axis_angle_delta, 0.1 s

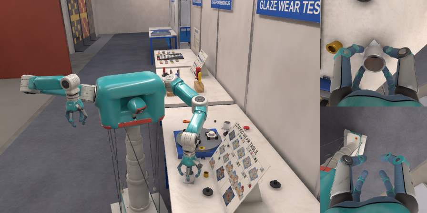R 347 -334 333, -1 0 -100, -48 -88 0, 44, tips 0 -29 123, 29 0 123, 0 29 123, -29 0 123. L 573 180 38, -1 1 -100, 85 -53 -1, 60, tips 0 37 123, 37 0 123, 0 -37 123, -37 0 123. Base. Camera 1611 -265 897, -89 26 -38, 30 95 -4

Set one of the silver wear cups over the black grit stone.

right position: 0.0 0.0 0.0; thumb: 0.0 0.0 0.0; index: 0.0 0.0 0.0; middle: 0.0 0.0 0.0; ring: 0.0 0.0 0.0
left position: 0.1 0.0 -0.3; rotation: -0.66 -0.66 0.37 0.1; gripper: 5.3; thumb: 0.0 -0.4 -0.1; index: -0.5 0.0 -0.1; middle: 0.0 0.4 -0.1; ring: 0.4 0.0 -0.1
